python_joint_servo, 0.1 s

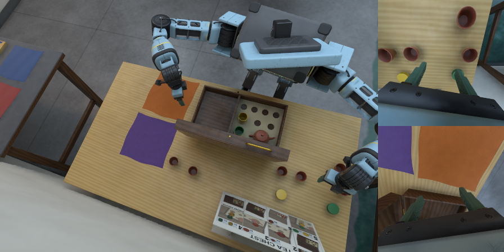R joints 150 68 -104 116 -72 94 102, 438 -331 136, -5 7 -100, -82 -58 0, 87. L joints 125 69 -79 92 91 -101 19, 519 458 110, 2 -1 -100, 7 100 -1, 70. Torso joints 312. Base. Camera 865 98 1222, -26 -27 -93, -49 86 -11
right.servo_j([2.616, 1.186, -1.815, 2.016, -1.249, 1.646, 1.784])
right.gripper.move(0.087)
left.servo_j([2.175, 1.200, -1.387, 1.604, 1.592, -1.757, 0.340])
left.gripper.move(0.070)
torso.move(0.312)
base.move(0.000, 0.000, 0.000)

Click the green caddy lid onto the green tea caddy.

left.servo_j([2.163, 1.139, -1.387, 1.404, 1.547, -1.752, 0.231])
